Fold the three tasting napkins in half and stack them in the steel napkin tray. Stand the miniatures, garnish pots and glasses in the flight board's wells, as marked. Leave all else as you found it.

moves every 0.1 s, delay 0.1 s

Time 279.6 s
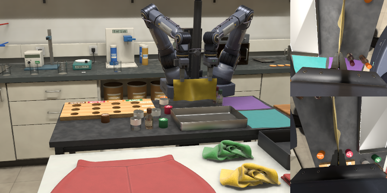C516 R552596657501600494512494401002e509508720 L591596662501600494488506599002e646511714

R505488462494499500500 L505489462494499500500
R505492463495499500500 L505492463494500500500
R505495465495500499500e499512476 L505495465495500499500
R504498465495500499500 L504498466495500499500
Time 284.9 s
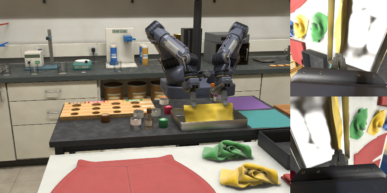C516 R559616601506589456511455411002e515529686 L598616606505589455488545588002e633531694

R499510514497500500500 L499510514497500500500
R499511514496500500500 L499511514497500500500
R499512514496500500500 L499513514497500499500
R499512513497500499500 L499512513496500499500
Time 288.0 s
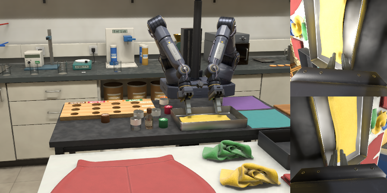C516 R556629620508582443511443419017e518521692 L595629625507582443489557581028e619523704

R500481506502501501500 L501480507502500500495
R500476505505500501505 L502476506505500501504
R502471505508500501500 L503472506508500501500
R503472506509500501500 L504472505509500501512
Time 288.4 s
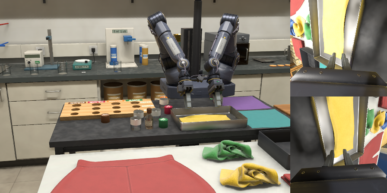C516 R556621621507585447511447416028e517516699 L595621627507585448489553584018e628519706

R503477506508499501500 L503477504508500501500
R502486504506499501500 L502486504506500501500
R501494502 L501494502
R501498501501500500503
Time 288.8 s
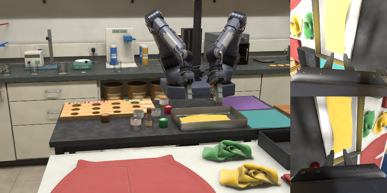C516 R556613623506590456512455411028e515516701 L596613629506590456489544589030e635518706

hold
hold
hold
hold
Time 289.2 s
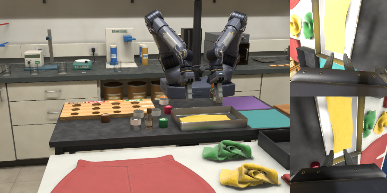C516 R557612623506590457512456411031e515516701 L596612629505590457489544589030e635518706

hold
R511499502502500500503 L511498501502500501504
R523498502504500501507 L524498501504500501508
R535497501506501501500 L535498501506500501500
R539497501507501501505 L539498501507500501513
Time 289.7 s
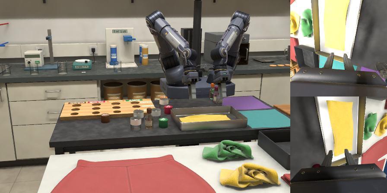C516 R565612623505592462512461409038e519517697 L605612629505592462488539591038e642517706

R544498501508500501500 L544498500508500501500
R548498501508500501505 L548498500508500501505
R550498500508500501500 L549498500509500501500
R550498500509500501500 L550498500509500501500
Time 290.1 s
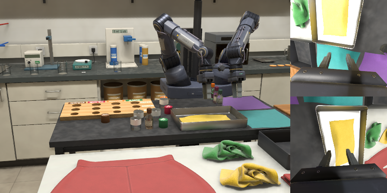C516 R585611623503596473512473404048e530523687 L625611628503596473488527596048e656519706

R549499500509500501500 L550499499509501501500
R550499500508500501500 L550499499508501501500
R547501499507500501500e539526481 L547501498508500501500
R547504498507501501503 L546504497508500501503
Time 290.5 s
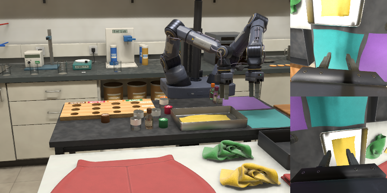C516 R606611622502599486512485402048e546532679 L646611627501599485488515598048e666523705

R547511495507501501500 L547512495507500501500
R550517494507500500500 L550518495507500500500
R546523495507500500500 L547523495507500500500
R538524495505500500500 L538524495506500500500
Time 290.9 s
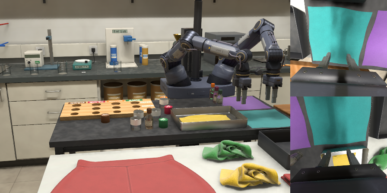C516 R626618620500600497512497401051e568548674 L666619625500600496489504599051e674532701

R526524496503500500500 L526523497
R513521498 L513521498501500500500
R504520500 L505520499
R501520500 L501520500
